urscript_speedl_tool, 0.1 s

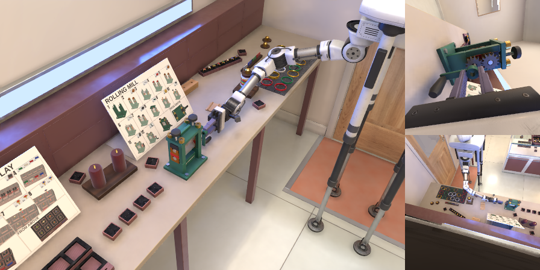R 16 1023 1188, -57 0 -82, 1 -100 -1, 25. Base. Camera 1110, 0 66 75, 100 0 0

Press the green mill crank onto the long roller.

speedl(in_tool([0.000, 0.000, 0.000, 0.00, 0.00, 0.00]), a=5)
rq_move(255)
set_base([0.000, 0.000, 0.00])
